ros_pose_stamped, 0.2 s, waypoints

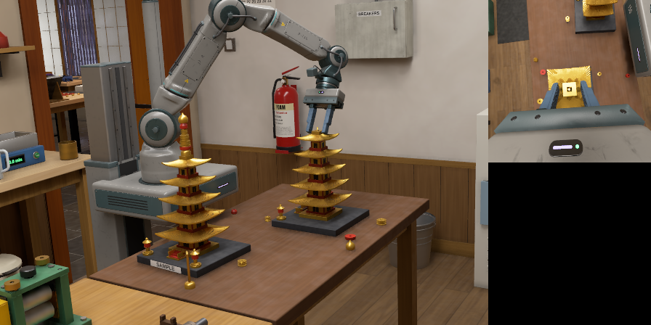R 449 240 284, -1 -50 -87, -100 2 0, 42. Base. Camera 1373 -1442 631, -56 80 -22, 82 57 -6
pose: {position: {x: 0.4488, y: 0.2399, z: 0.2836}, orientation: {x: 0.675, y: -0.691, z: 0.181, w: 0.184}}
gripper: {position: 0.0420}
base: {forward: 0.0000, left: 0.0000, turn_left: 0.000}

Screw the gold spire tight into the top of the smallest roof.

pose: {position: {x: 0.4482, y: 0.2351, z: 0.3024}, orientation: {x: 0.675, y: -0.691, z: 0.181, w: 0.183}}
base: {forward: 0.0001, left: 0.0000, turn_left: 0.000}
